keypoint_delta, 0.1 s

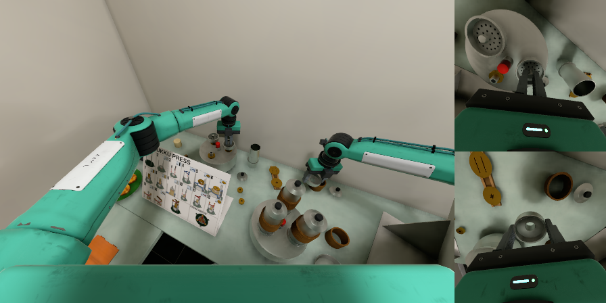R 377 573 363, 0 100 0, 100 0 -1, 63. L 7 555 585, 0 100 0, 100 0 -4, 11. Base. Head 0 47. Camera 721, 0 73 68, 100 0 0

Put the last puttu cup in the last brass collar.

R500500500510499500490499500 L500503500489500501511500500 B500500500
